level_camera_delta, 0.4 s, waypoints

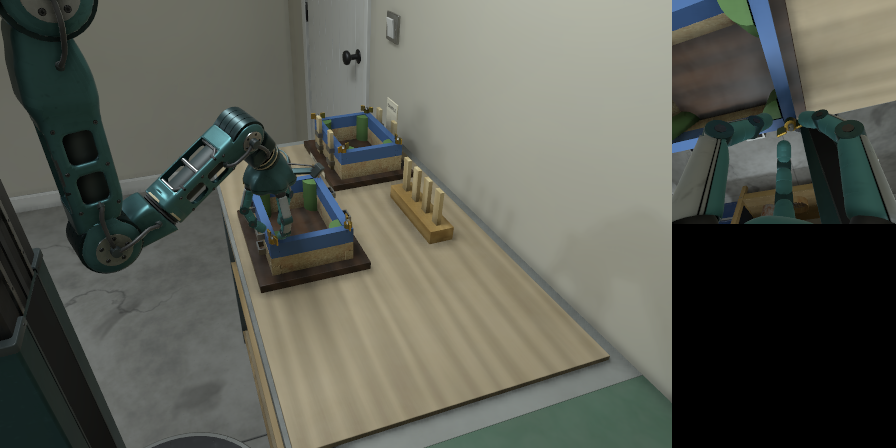R -132 563 826, 1 100 0, -44 0 -90, 36, tips 0 -25 153, 25 14 153, -22 13 152. Base. Camera 709, -1 56 83, 100 2 0

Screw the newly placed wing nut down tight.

R524478488488478482495t500503499i496498499m501500500 B500500500
